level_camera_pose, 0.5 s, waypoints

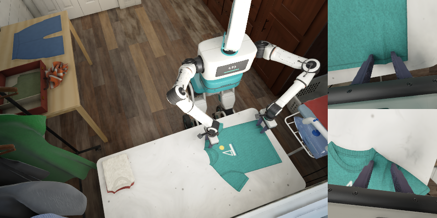R 210 1361 528, 0 100 0, -25 0 97, 49. L 577 1361 626, -1 100 0, -25 0 97, 49. Base. Camera 2115, -6 86 51, 100 7 0
R552840382500600500475500597049 L644840407499600500475500597049 B500500500

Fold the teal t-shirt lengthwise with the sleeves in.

R552841382500600500475500597041 L644841407500600500474500597044
